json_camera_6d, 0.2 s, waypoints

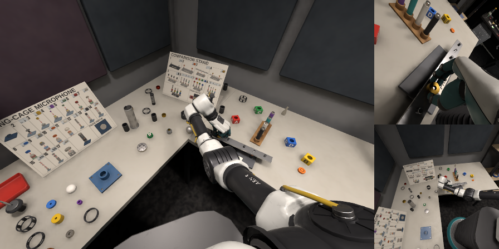R 174 51 826, 0 66 75, 94 26 -23, 21, tips 15 28 124, 24 63 125, 7 64 125, -10 43 56, -22 41 51. Base. Head -18 48. Camera 736, 0 -66 -75
{"arm": {"position": [0.174, 0.051, 0.826], "rotation": [0.343, -0.703, 0.623, 0.939, 0.256, -0.228], "gripper": 0.021, "thumb": [0.015, 0.028, 0.124], "index": [0.024, 0.063, 0.125], "middle": [0.007, 0.064, 0.125], "ring": [-0.010, 0.043, 0.056], "little": [-0.022, 0.041, 0.051]}, "base": [0.000, 0.000, 0.000], "head": [-0.315, 0.839]}

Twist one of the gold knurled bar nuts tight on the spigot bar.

{"arm": {"position": [0.174, 0.048, 0.824], "rotation": [-0.022, -0.746, 0.665, 1.000, -0.016, 0.014], "gripper": 0.035, "thumb": [0.015, 0.021, 0.124], "index": [0.024, 0.072, 0.125], "middle": [0.007, 0.072, 0.125], "ring": [-0.010, 0.042, 0.058], "little": [-0.022, 0.041, 0.053]}, "base": [0.000, 0.000, -0.001], "head": [-0.303, 0.838]}
